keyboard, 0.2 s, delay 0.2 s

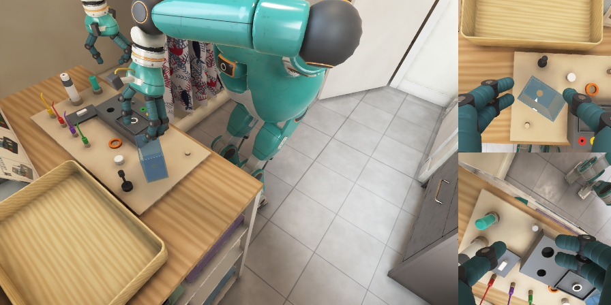R -351 462 768, 0 100 0, 100 0 -9, 58, tips 0 -44 144, 12 31 132, -12 31 132. L -183 417 424, -24 93 -29, -78 0 63, 60, tips 0 44 146, 12 -33 147, -12 -33 147. Base. Camera 1451, 3 76 65, 100 -4 0

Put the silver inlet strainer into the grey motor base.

R> f16 s3 q8 x22 thumb 0 6 -1 index 0 -5 0 middle 0 -5 0 L> x30 thumb 0 -13 -4 index 0 15 -4 middle 0 15 -4
